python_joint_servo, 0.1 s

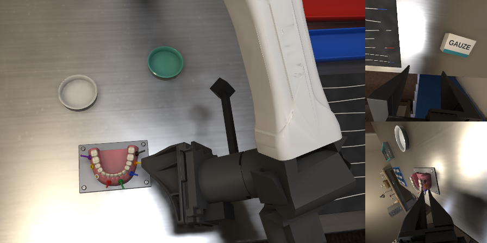R joints 22 48 71 83 138 29, 427 -274 41, 5 -78 -63, -2 63 -78, 12. L joints 1 26 74 81 91 1, 399 297 114, -2 2 -100, 1 100 2, 75. Camera 566 -287 564, -36 10 -93, 1 99 11
right.servo_j([0.381, 0.836, 1.233, 1.442, 2.407, 0.505])
right.gripper.move(0.012)
left.servo_j([0.019, 0.461, 1.285, 1.419, 1.591, 0.011])
left.gripper.move(0.075)

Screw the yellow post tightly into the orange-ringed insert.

right.servo_j([0.390, 0.847, 1.233, 1.430, 2.341, 0.115])
